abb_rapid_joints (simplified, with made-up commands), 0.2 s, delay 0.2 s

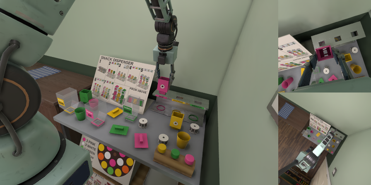R joints 16 33 7 96 -2 32 -8, 633 -103 228, 33 -2 -94, -2 -100 1, 55. Torso joints 389. Base. Camera -32 -270 506, 80 37 -48, 45 -89 5
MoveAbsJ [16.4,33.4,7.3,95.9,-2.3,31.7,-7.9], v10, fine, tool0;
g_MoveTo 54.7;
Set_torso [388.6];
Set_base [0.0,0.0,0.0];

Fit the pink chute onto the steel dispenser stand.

MoveAbsJ [13.7,41.1,6.9,85.1,-3.3,34.1,-7.2], v300, fine, tool0;
g_MoveTo 45.3;
